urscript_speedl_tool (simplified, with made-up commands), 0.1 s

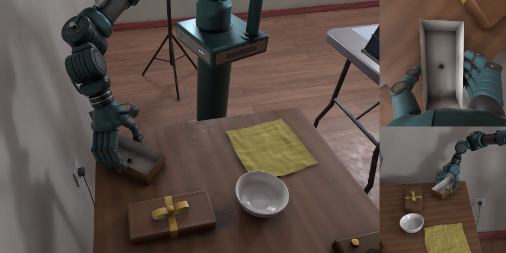R -176 598 554, 31 90 -31, -49 -13 -86, 88, tips 0 -56 145, 35 50 147, 12 51 147, -12 50 147, -35 50 147. Camera 638, 0 67 74, 100 1 0

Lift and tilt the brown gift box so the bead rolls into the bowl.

speedl(in_tool([0.000, -0.006, 0.009, 0.00, 0.00, 0.00]), a=5)
rq_move(105)
set_thumb([0.000, 0.014, 0.000])
set_index([0.000, -0.013, 0.000])
set_middle([0.000, -0.012, 0.000])
set_ring([0.000, -0.013, 0.000])
set_little([0.000, -0.013, 0.000])
